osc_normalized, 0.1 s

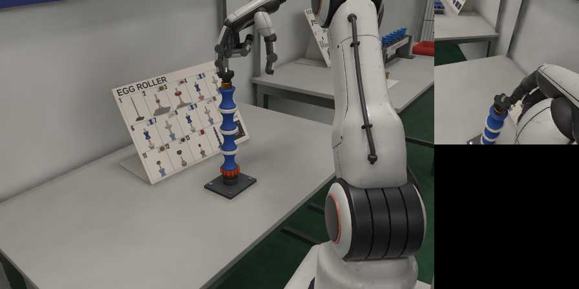R 479 -342 338, -18 28 -94, 84 54 0, 68, tips 21 8 177, 20 133 177, 9 62 105, -14 57 94, -30 56 84. Base. Camera -34 513 617, 52 -73 -44, -82 -57 -5

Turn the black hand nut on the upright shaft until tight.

[-0.048, -0.011, -0.003, 0.000, 0.000, 0.000, 0.07, 0.000, 0.000, 0.000, 0.001, -0.010, -0.001, 0.000, 0.000, 0.000, 0.000, 0.000, 0.000, 0.000, 0.000, 0.000, 0.000, 0.000, 0.000]
